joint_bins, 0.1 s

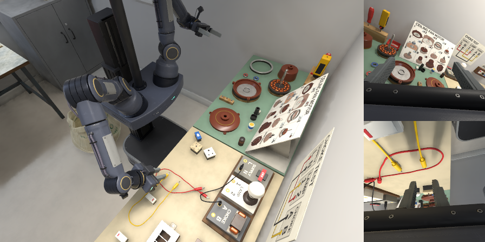R joints 30 34 -12 88 30 70 46, 443 -358 73, 13 67 -73, -98 20 1, 29. L joints 55 -16 -42 139 70 89 59, 237 386 283, 99 -13 -7, -9 -90 43, 110. Torso joints 456. Base. Camera 751 -560 876, -39 47 -79, 80 60 -4

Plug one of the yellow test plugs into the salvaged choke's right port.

128 129 128 128 128 127 128 67 128 128 128 128 128 128 128 255 128 128 128 128
